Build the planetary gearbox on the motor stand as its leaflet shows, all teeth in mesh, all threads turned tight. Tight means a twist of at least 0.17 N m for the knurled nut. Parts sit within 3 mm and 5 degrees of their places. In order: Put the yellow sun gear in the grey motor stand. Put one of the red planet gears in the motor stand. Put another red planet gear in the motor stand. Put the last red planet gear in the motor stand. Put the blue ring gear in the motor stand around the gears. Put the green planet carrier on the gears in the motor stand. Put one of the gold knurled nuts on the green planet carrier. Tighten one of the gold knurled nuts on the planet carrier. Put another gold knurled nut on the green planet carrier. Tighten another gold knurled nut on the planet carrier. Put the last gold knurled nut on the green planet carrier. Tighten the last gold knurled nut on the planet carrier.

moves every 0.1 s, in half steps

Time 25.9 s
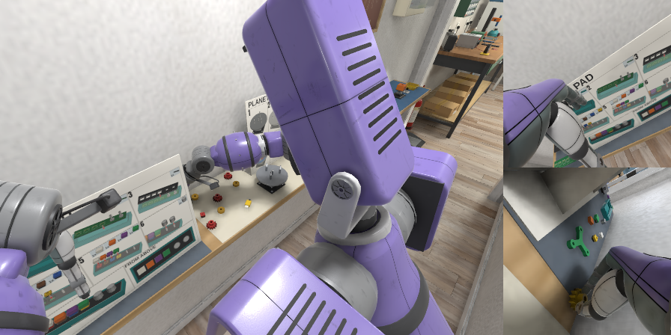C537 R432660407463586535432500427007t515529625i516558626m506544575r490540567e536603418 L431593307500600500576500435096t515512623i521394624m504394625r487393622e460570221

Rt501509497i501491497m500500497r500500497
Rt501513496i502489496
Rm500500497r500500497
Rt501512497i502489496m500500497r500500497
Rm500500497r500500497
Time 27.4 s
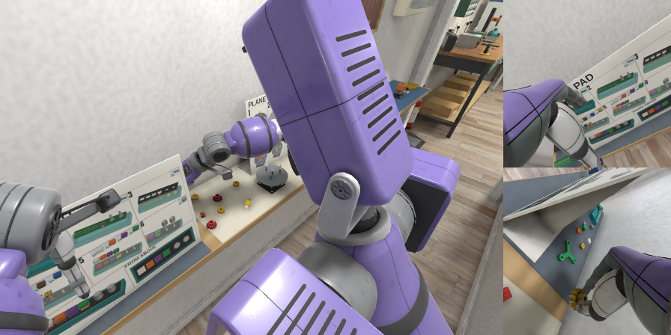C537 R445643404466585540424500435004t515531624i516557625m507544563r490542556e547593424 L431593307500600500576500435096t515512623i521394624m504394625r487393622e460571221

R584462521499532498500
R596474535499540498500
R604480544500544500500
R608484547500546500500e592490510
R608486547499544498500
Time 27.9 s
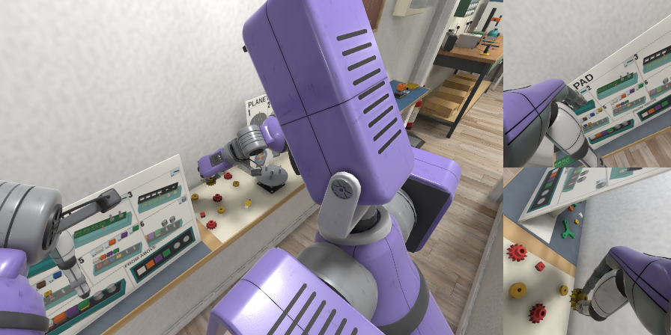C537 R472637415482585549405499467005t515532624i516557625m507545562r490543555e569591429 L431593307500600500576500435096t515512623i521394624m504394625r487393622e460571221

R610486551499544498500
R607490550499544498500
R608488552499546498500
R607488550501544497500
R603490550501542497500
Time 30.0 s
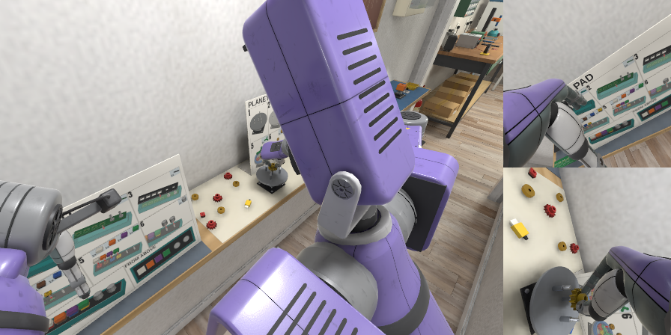C537 R522642441513586550404498527005t515532624i516557625m507545562r490543555e613591418 L431593307500600500576500435096t515512623i521394624m504394625r487393622e460570221

R500518500
R500514500
R500518500t502512497
R500520500
R500518500
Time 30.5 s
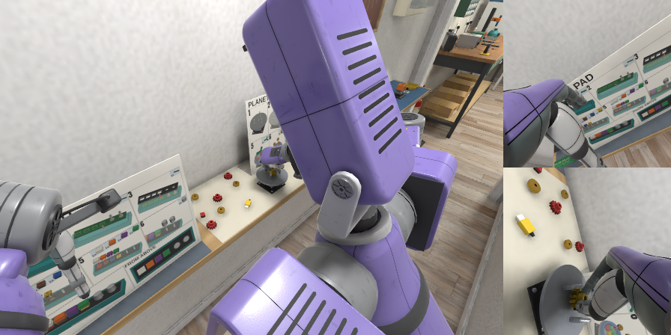C537 R522647441513586550404498527005t516532624i516557625m507545562r490543555e613592418 L431593307500600500576500435096t515512623i521394624m504394625r487393622e460570221

R500514500
R500508500
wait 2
Rt502508498i501492498
Rt500503499i500497499
R500502500t500499500i500501500
Rt500499500i500501500
Rt500498500i500502500
Rt501498500i500502500
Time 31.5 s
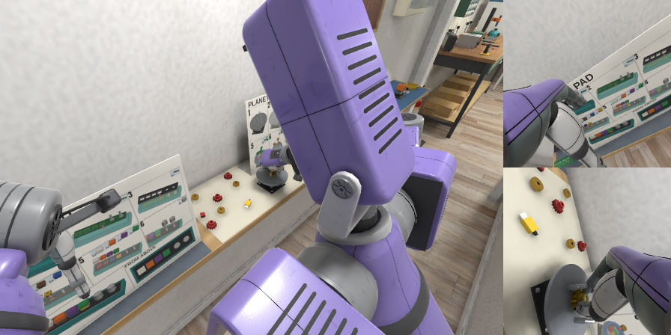C537 R522648441513585550404498527008t515530624i516559626m507545562r490543555e612592418 L431593307500600500576500435096t515512623i521394624m504394625r487393622e460570221

Rt501494500i500508500m500500502r500499502
Rt501492500i499510499m500497504r500499505
Rt501492500i499511499m500498507r500499505
Ri499505500m500497505r500499505
Rt500501500i500500501m500500506r500499505
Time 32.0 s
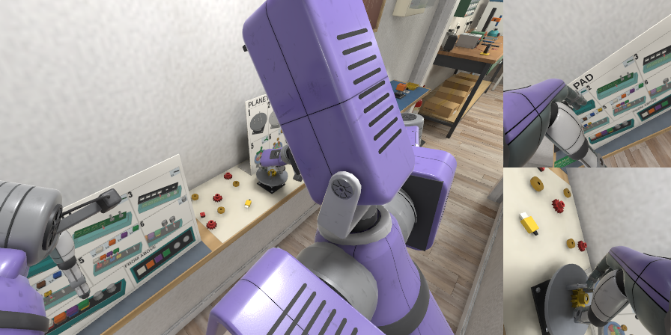C537 R522649441513586550404498527020t516521624i515571625m507542569r490541562e612592418 L431593307500600500576500435096t515512623i521394624m504394625r487393622e460570221

R500498500t499504500m499501505r500499505
R500496500
R500496500
Rm500500501
R500498500
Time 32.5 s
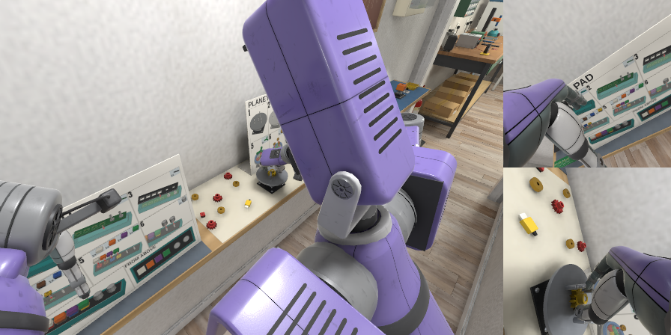C537 R522648441513586550404498527016t515525624i515569626m506543573r490540566e613592418 L431593307500600500576500435096t515512623i521394624m504394625r487393622e460570221

hold
hold
hold
R500478500t500499500i499501499
R497454499
R488434488496502502500
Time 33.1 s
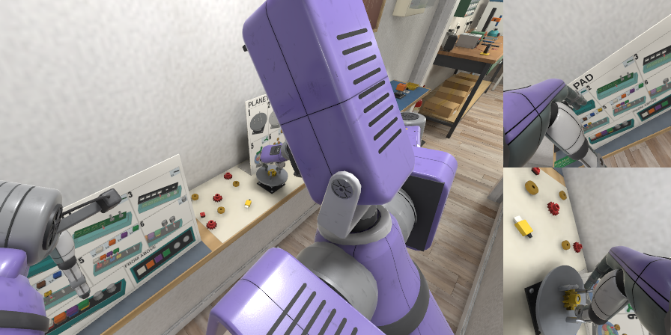C537 R521643441512586550404498527017t515525624i515569625m506543574r490540566e613591418 L431593307500600500576500435096t515512623i521394624m504394625r487393622e460570221

R473426473493506504500i500501500
R448446450486514507500e434484533
R427474429478522511500
R415490417477526512500
R415498413475526512500
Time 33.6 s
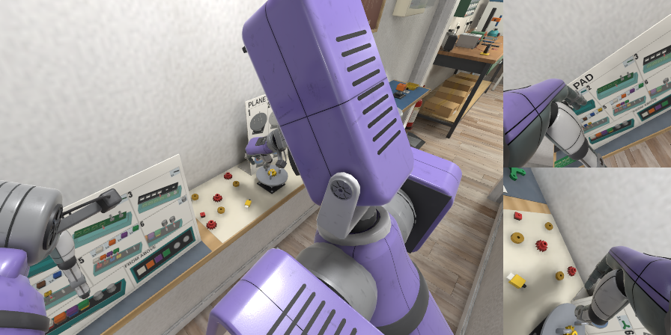C537 R507632425512593535409496542017t515524624i515570625m506543574r490540566e594589426 L431593307499600500576500435096t515512623i521394624m504394625r487393622e460570221

R414500411476526514500e369496520
R415500413476526514500e369494506
R415500413475524512500
R415504413475524512500
R424520424476524514500
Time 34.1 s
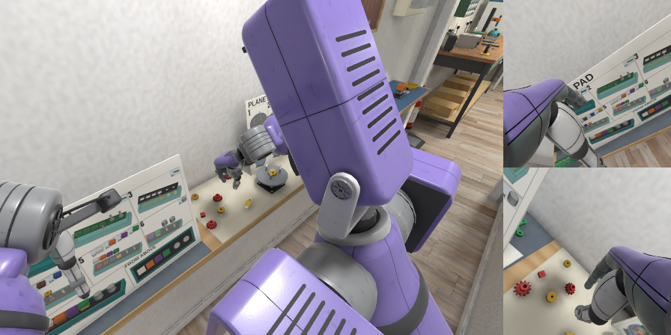C537 R483632401506599511422498563017t515524624i515570625m506543574r490540566e559589428 L431593307499600500576500435096t515512623i521394624m504394625r487393622e460570221

R434540434478524513500e418530478
R455560453487516509500e444536481
R472572469e466540486
R487566487e488536493
R496548497
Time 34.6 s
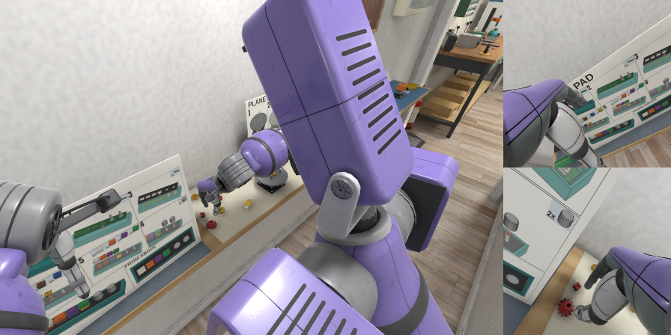C537 R472647389501600500430500571017t515524624i515570625m506543574r490540566e545598423 L431593307500600500576500435096t515512623i521394624m504394625r487393622e460570221

R500526500
hold
hold
hold
R500516500498498501500
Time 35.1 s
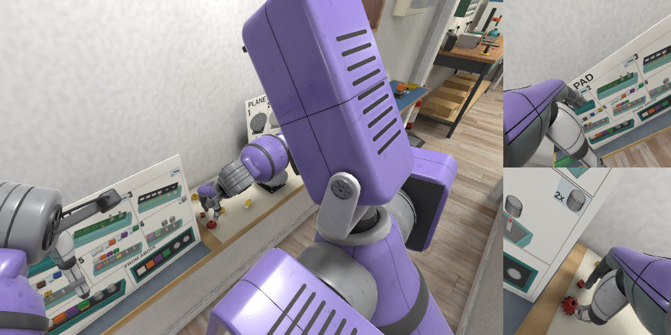C537 R472651389500600500430500571017t515524624i515570625m506543574r490540566e545600423 L431593307500600500576500435096t515512623i521394624m504394625r487393622e460570221

R500532500
R500540500
R500536500
R500528500
R500520500
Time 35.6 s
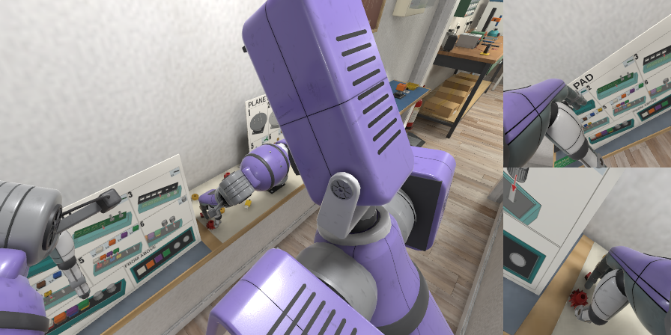C537 R472659389500600500429500571017t515524624i515570625m506543574r490540566e546605422 L431593307500600500576500435096t515512623i521394624m504394625r487393622e460571221

hold
hold
hold
Rt500505500i500496500
R500500500
hold
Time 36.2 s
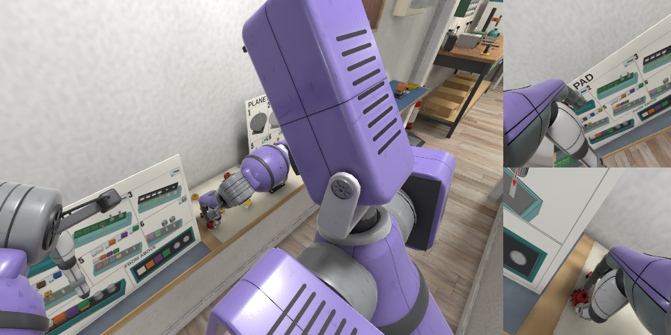C537 R472660389500600500429500571012t515528624i515567625m506543574r490540566e546606422 L431593307500600500576500435096t515512623i521394624m504394625r487393622e460570221

Rt500504500i500496500
Rt500504500i500496500
Ri500496500
Rt500504500i500496500
Rt500504500i500496500
Rt500499500i500499500
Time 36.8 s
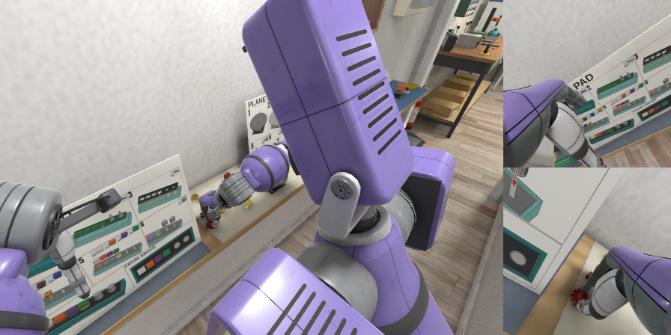C537 R472660389500600500429500571005t515533625i515563626m506543574r490540566e546606422 L431593307500600500576500435096t515512623i521394624m504394625r487393622e460570221

Rt501504499i501495499
Rt501508497i501491497m500500497r500500497
Rt501511496i501489496
Ri502489496m500500497r500500497
Rm500500497r500500497
Rm500500497
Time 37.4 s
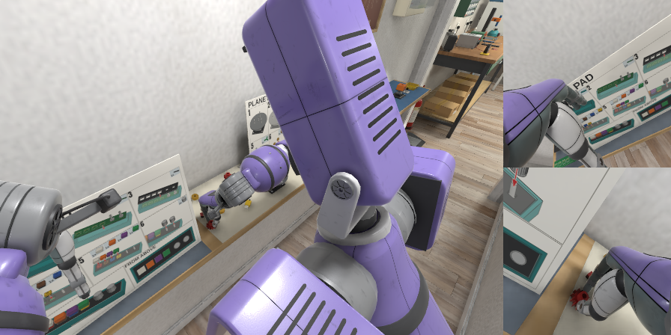C537 R472660389500600500429500571006t515532624i516562625m506543570r490541562e546606422 L431593307500600500576500435096t515512623i521394624m504394625r487393622e460570221

Rm500500497r500500497
hold
R500488500m500500497r500501497
R500468500e497480504
R500444500e496464506
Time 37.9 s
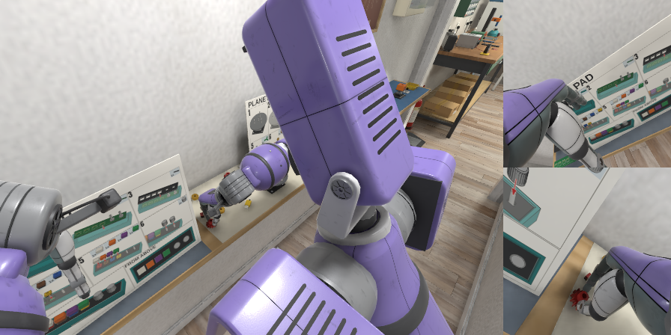C537 R472658389500600500429500571006t514532624i516562625m506544566r490541558e546604422 L431593307500600500576500435096t515512623i521394624m504394625r487393622e460571221

R501422502m500501497r500501498e496456506
R508412507e506452508
R518412518e521452512
R537426535499502498500e546458517
R558444554499504498500e576470523
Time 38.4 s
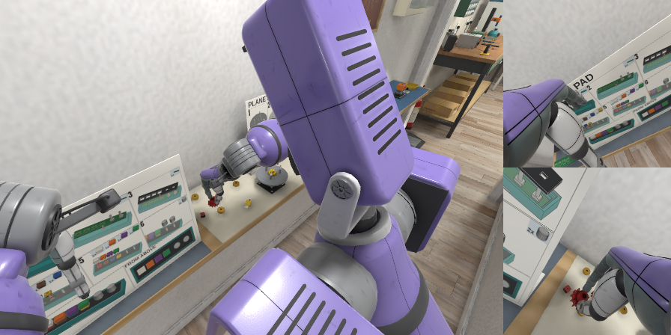C537 R476636393500600500430500571006t514532624i516562625m506545563r490542556e551592425 L431593307500600500576500435096t515512623i521394624m504394625r487393622e460570221

R576464572500506500500e605482522
R584486579500506500500e622494516
R588496584e632500506
R590500583500504500500e632500493
R587500582500506500500e627498482
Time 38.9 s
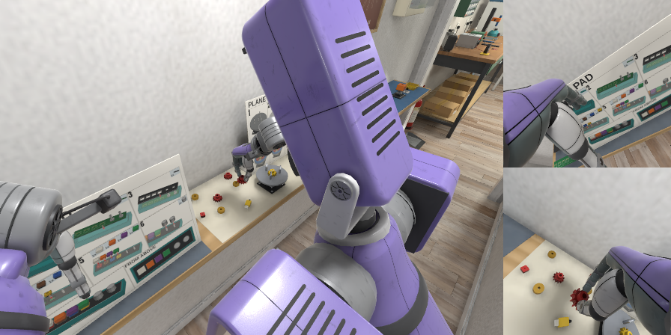C537 R498631414499600500433500574006t514532624i516562625m506545563r490542556e584590428 L431593307500600500576500435096t515512623i521394624m504394625r487393622e460571221

R591500585499506498500e624492470
R588502584499504498500t501504499i500497499m500501500r500501500
R588500584502504499500
R586504580502506499500t500495503i499504503m500499512r500498510
R576508572500506500500t499496503i499504503
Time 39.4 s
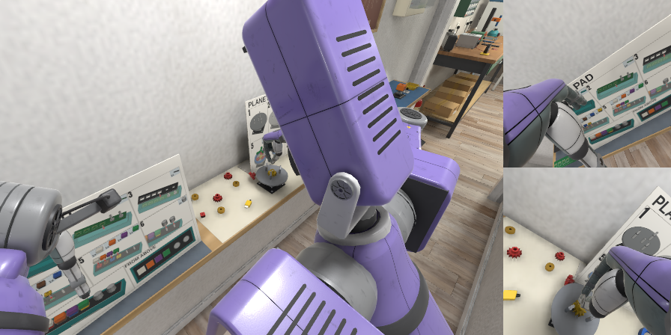C537 R522632436500600500437500577000t516540622i517554623m506544565r490542558e614589418 L431593307500600500576500435096t515512623i521394624m504394625r487393622e460571221

R558518554t499498502i499502502
R533530531t500503501i500497501
R513526513t500505500i500495500
Ri501494500
Rt500503499i501495499m500500499
